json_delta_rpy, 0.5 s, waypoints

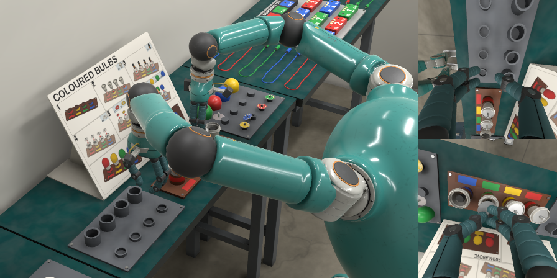R 540 -55 102, 2 1 -100, -25 97 1, 0, tips 0 -8 146, 12 8 148, -12 4 146. L 532 234 107, -1 0 -100, 100 -2 -1, 26, tips 0 22 146, 12 -21 147, -12 -21 146. Base. Camera -172 1337 1143, 36 -74 -57, -89 -45 2

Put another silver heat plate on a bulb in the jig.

{"right": {"position": {"x": 0.3, "y": 2.4, "z": -8.1}, "rotation": {"roll": 0.2, "pitch": -0.1, "yaw": 0.0}, "thumb": {"thumb_x": 0.0, "thumb_y": 3.0, "thumb_z": -1.3}, "index": {"index_x": 0.0, "index_y": -6.0, "index_z": -2.2}, "middle": {"middle_x": 0.0, "middle_y": 0.7, "middle_z": -0.1}}, "left": {"position": {"x": -0.1, "y": -0.5, "z": 0.2}, "grip": 0.21, "thumb": {"thumb_x": 0.0, "thumb_y": 0.1, "thumb_z": 0.0}, "index": {"index_x": 0.0, "index_y": -0.9, "index_z": -0.1}, "middle": {"middle_x": 0.0, "middle_y": -0.1, "middle_z": -0.1}}, "base": {"forward": -0.1, "left": -0.1, "turn_left": 0.0}}
